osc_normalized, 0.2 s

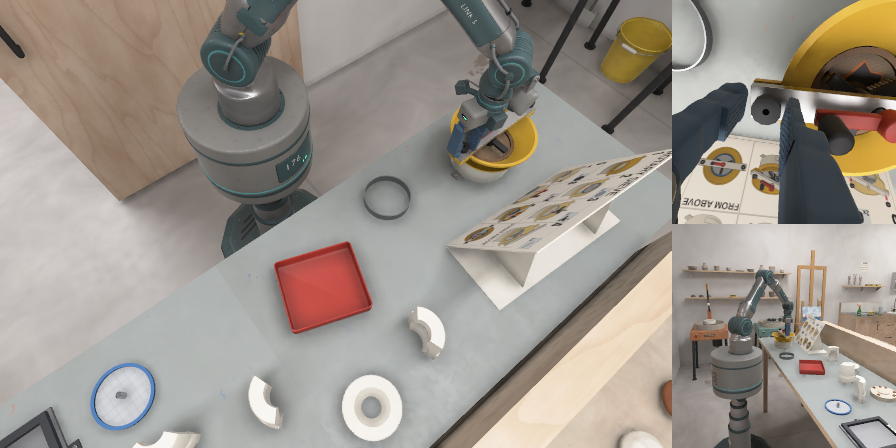R 552 196 150, -1 0 -100, 47 88 0, 36. Base. Camera 640 -478 928, -26 36 -90, 81 58 0

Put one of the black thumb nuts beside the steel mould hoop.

[0.032, -0.035, 0.001, 0.013, 0.004, -0.714, 0.19, 0.000, 0.000, 0.000]
